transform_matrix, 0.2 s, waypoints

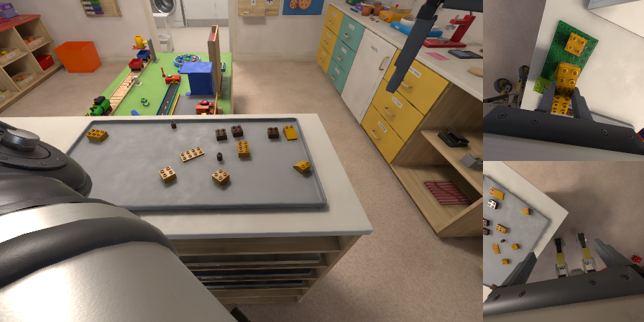R 403 8 317, 0 0 -100, 0 -100 0, 110. L -54 671 87, 1 -1 -100, 64 77 0, 30. Base. Head 40 46. Camera 101 52 429, 53 45 -72, 64 -76 0
right matrix: 1.000 0.000 -0.001 0.403 0.000 -1.000 0.000 0.008 -0.001 0.000 -1.000 0.317; gripper: 0.110
left matrix: -0.770 0.638 0.005 -0.054 0.638 0.770 -0.006 0.671 -0.008 -0.001 -1.000 0.087; gripper: 0.030
base: 0.000 0.000 0.000
head: 0.701 0.800

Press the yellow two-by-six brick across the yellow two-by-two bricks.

right matrix: 1.000 0.000 0.000 0.403 0.000 -1.000 0.000 0.008 0.000 0.000 -1.000 0.317
left matrix: -0.667 0.745 -0.001 -0.081 0.745 0.667 0.001 0.694 0.001 0.000 -1.000 0.086; gripper: 0.000
head: 0.698 0.800
